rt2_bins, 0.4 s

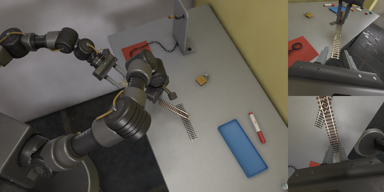R 474 -490 80, -1 -4 -100, -99 14 0, 18. L 498 -314 71, -12 -85 -51, -99 13 1, 46. Camera -24 -724 1185, 39 24 -89, 42 -91 -6

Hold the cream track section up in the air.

0 128 128 128 128 128 128 255 128 128 127 126 127 128 241
